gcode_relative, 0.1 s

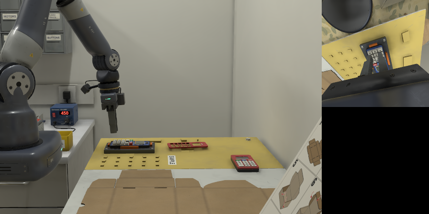R 321 221 73, 8 -1 -100, 2 100 0, 17. Base. Camera 467 -1240 393, 1 99 -17, 100 -1 -1

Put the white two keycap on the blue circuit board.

G91 G1 X-0.6 Y-0.4 Z0.3
M100 (base) 1.3 0.9 0.0
